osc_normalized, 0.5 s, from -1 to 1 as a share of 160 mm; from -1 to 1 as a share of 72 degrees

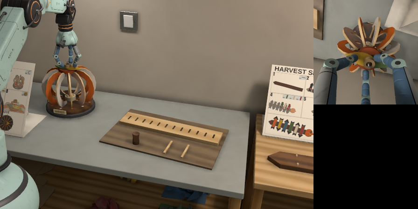R 655 58 221, 2 -1 -100, 26 97 -1, 44, tips 0 -30 146, 26 15 147, -26 15 146. Base. Camera -774 -700 831, 86 22 -45, 26 -97 3

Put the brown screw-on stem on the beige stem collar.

[0.000, 0.000, 0.108, 0.000, 0.000, 0.000, 0.37, 0.000, 0.000, 0.000, 0.000, 0.000, 0.000, 0.000, 0.000, 0.000, 0.000, 0.000, 0.000]
